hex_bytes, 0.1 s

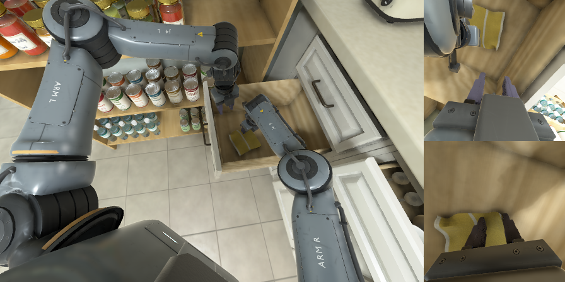R 196 714 350, 1 99 12, 84 -8 54, 38. L 59 523 356, 11 99 -1, -90 9 -41, 40. Base. Head 31 69. Camera 1184, 0 93 36, 100 0 0

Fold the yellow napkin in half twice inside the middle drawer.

8007E98097F4801803AA380080080080080080091F800800800800800
